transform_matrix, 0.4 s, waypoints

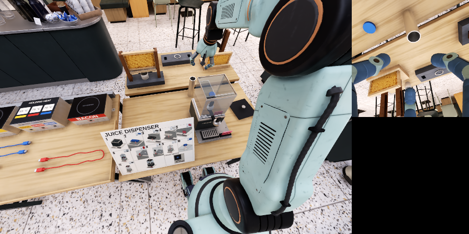R 593 -49 339, 37 -3 -93, 78 56 29, 65, tips 0 -40 147, 35 21 146, -35 20 147. Base. Camera 41 197 739, 50 -10 -86, -19 -98 0
matrix: -0.509 0.779 0.366 0.593 0.830 0.557 -0.031 -0.049 -0.228 0.288 -0.930 0.339; gripper: 0.065; thumb: 0.000 -0.040 0.147; index: 0.035 0.021 0.146; middle: -0.035 0.020 0.147
base: 0.000 0.000 0.000

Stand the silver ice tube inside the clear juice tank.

matrix: -0.710 0.704 -0.002 0.654 0.704 0.710 0.007 -0.039 0.006 0.003 -1.000 0.203
